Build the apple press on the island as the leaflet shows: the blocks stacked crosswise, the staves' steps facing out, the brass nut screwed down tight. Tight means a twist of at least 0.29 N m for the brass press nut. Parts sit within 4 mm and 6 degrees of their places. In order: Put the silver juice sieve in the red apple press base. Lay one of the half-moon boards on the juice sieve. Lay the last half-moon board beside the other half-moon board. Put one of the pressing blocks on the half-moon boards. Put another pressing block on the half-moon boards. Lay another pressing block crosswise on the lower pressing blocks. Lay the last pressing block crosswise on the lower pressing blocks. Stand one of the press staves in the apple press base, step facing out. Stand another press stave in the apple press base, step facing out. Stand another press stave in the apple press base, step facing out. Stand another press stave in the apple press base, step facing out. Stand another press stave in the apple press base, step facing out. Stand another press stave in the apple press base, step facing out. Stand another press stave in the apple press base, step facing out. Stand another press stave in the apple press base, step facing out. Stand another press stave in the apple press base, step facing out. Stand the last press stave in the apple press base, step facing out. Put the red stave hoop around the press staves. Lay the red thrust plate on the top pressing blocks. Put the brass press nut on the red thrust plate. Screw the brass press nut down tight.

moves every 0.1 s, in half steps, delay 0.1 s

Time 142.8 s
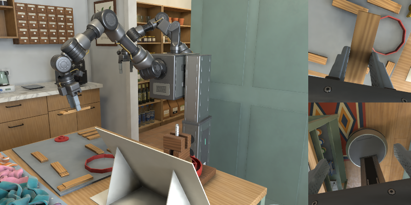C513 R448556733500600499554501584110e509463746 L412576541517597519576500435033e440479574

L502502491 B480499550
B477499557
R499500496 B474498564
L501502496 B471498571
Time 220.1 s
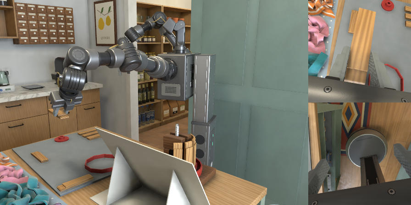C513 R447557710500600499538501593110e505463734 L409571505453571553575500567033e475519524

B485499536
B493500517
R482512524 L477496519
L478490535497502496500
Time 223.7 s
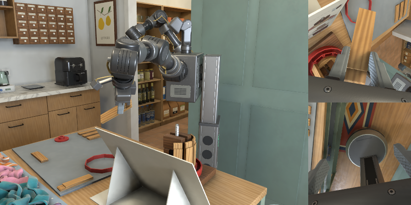C513 R450556695500600500528500596110e504463729 L471559477485578561482437575033e498509518

L532552516511490461500e487520496
L533554514508490460500e485522497
L535552509504490460500
L538550507500490459500
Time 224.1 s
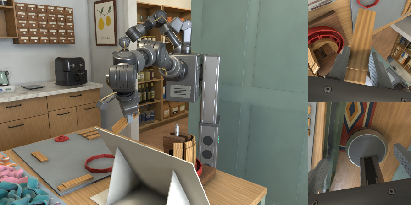C513 R450556695500600500528500596110e504463729 L478568481501574567460439568033e495513517

L540548506496490460500
L542544504494490460500
L543542500490490461500
L546540497488490460500
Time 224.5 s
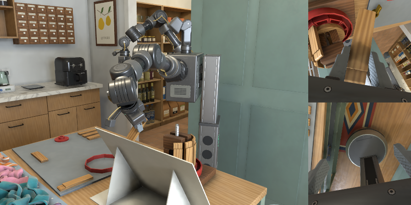C513 R450556695500600500528500596110e504463729 L486577482516573566441453565033e491516518

L546540497486492460500
L547536499485492464500
L547534501485490466500
L546532507486490470500
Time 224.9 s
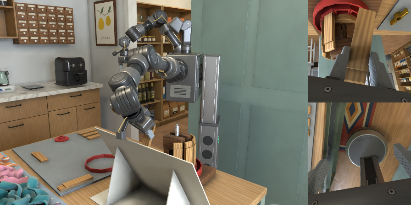C513 R450556695500600500528500596110e504463729 L496585481531572562427477564033e486518519

L545532511487492474500
L538530515490494482500
L532528518493496487500
L522524520496498493500
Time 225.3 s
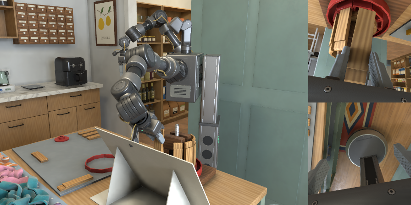C513 R450556695500600500528500596110e504463729 L505591483540571557421496561033e484517520

L516520517
L509516513500500498500
L504512509
hold
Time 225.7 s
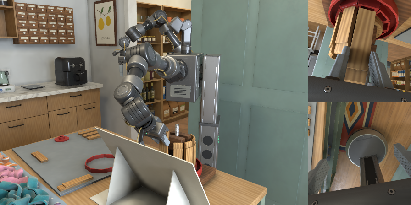C513 R450556695500600500528500596110e504463729 L509594486542571557420499560033e485516520

hold
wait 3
L496502503
L495500505
hold
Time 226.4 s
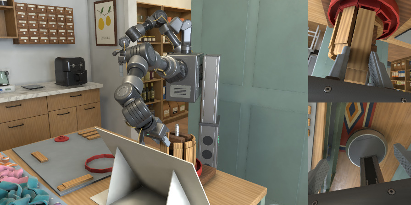C513 R450556695500600500528500596110e504463729 L509595487542571557420500560033e485516520

hold
hold
hold
L498504500
L498506502
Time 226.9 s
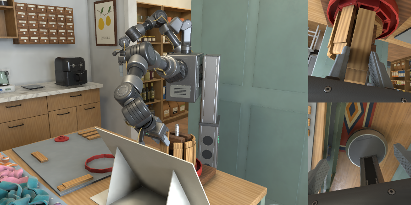C513 R450556695500600500528500596110e504463729 L509595488542571557420500560033e484515521

L499508506
L501508506
L501510506
L502510508
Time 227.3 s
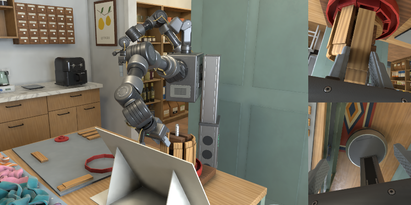C513 R450556695500600500528500596110e504463729 L510596489542571557420500560033e485515520

L502512508
L502510508
L502510508
L500510508
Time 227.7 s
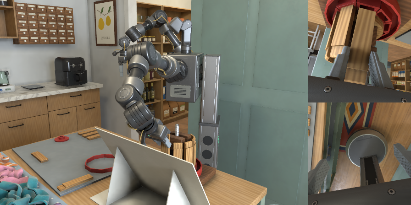C513 R450556695500600500528500596110e504463729 L511598490542571557420500560033e486514520

L501510506
L501510506
L502510508
L502510508
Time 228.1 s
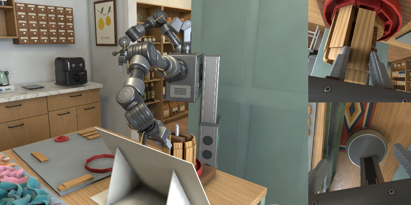C513 R450556695500600500528500596110e504463729 L511599492542571557420500560033e486514520

L502510508
L499512506
L499512504
L498514502
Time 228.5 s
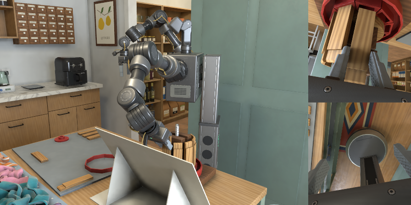C513 R450556695500600500528500596110e504463729 L512601493542571557420500560033e487514520

L498514500
L498514500
L498514498
L496514501
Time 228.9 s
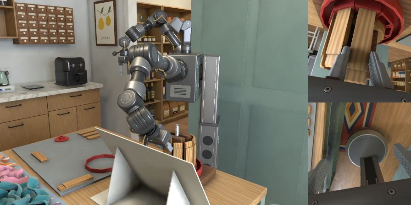C513 R450556695500600500528500596110e504463729 L512604493542571557420500560033e487516519

L496514501
L496514501
L496514501500500500500
L496514499
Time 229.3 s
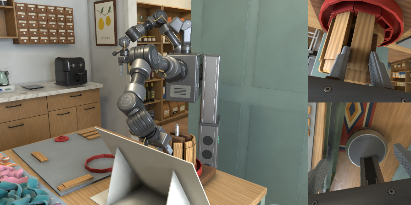C513 R450556695500600500528500596110e504463729 L512606493542571557420500560033e488517519

L496514499
L496514501
L498512500
L498508500
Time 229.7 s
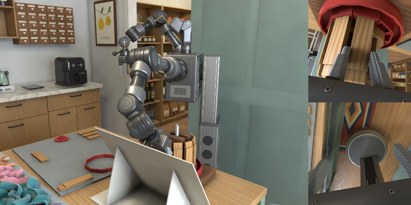C513 R450556695500600500528500596110e504463729 L512608493542571556420500560033e488519518

hold
hold
L496506499
hold
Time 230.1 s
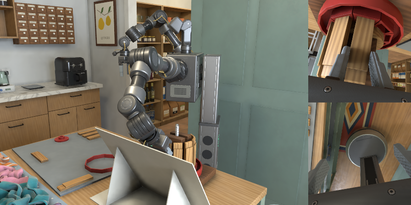C513 R450556696500600500528500596110e504463729 L512608493542571556420500560033e488519518

hold
L498504498
hold
hold
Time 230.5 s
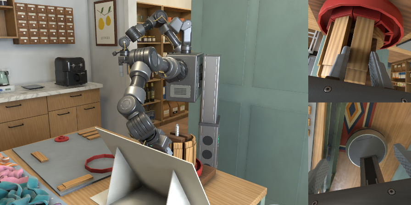C513 R450556695500600500528500596110e504463729 L512608493542571557420500560033e488519518

hold
L496504501500500500510
L496504501500500500506
hold
L498502498
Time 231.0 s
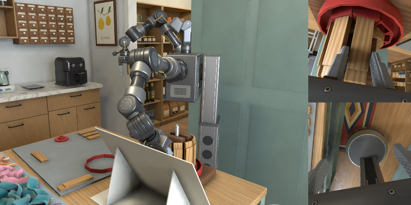C513 R450556695500600500528500596110e504463729 L512608493542571557420500560042e488519518

hold
hold
hold
hold
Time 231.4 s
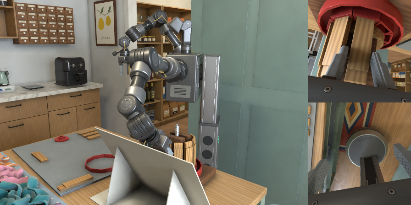C513 R450556695500600500528500596110e504463729 L512608493542571557420500560039e488519518

hold
L496504499
L493504497
L491500494
L488496490
L485492485
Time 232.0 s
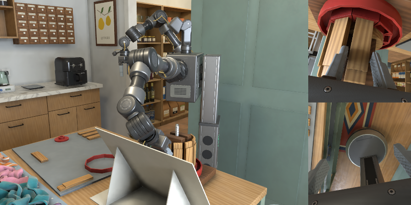C513 R450556695500600500528500596110e504463729 L511608492542571557420500560039e487520518

L484488483
L482480481
L484468481
L484456481
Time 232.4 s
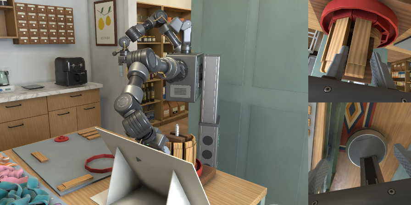C513 R450556695500600500528500596110e504463729 L509604489542571557420500560039e485521519

L487446486
L490440492
L493438495
L495442497
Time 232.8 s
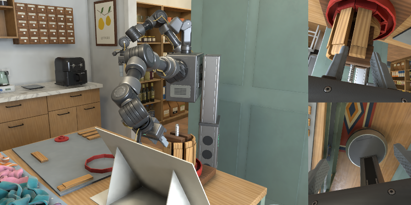C513 R450556695500600500528500596110e504463729 L507593486542571557420500560039e483517521

L498454498
L498468500
L498480500
L496492501
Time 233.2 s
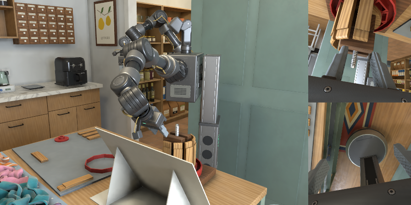C513 R450556695500600500528500596110e504463729 L507584486542571557420500560039e482511523

hold
hold
B500500499
B504500490
B511500474
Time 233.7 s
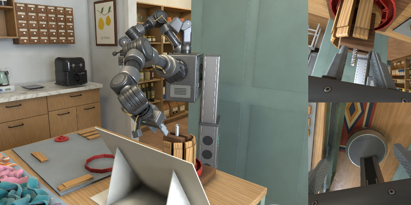C513 R450556695500600500528500596110e504463729 L507584486542571557420500560039e482511523

L492502502 B519499456
L487500507498502498500 B525499441
R490508510 L485498509 B528498434
B530498432
